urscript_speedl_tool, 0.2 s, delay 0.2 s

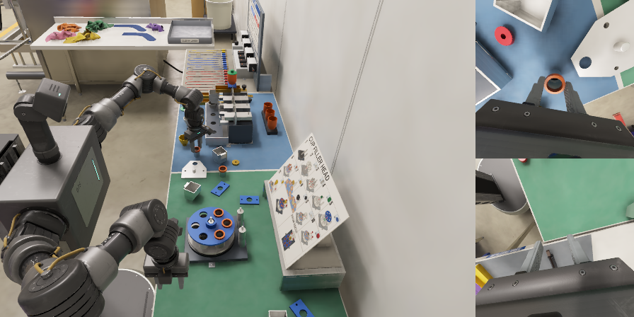R -163 851 468, 0 100 0, 100 0 3, 48. L -183 1017 1305, -1 100 0, -65 0 -76, 38. Base. Camera 1869, 2 64 77, 100 -3 0

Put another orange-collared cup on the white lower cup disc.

speedl(in_tool([0.000, 0.000, 0.000, 0.00, 0.00, 0.00]), a=5) # right
rq_move(143) # right
speedl(in_tool([0.004, 0.004, -0.068, 0.00, 0.00, 0.00]), a=5) # left
rq_move(190) # left
set_base([0.000, 0.000, 0.00])
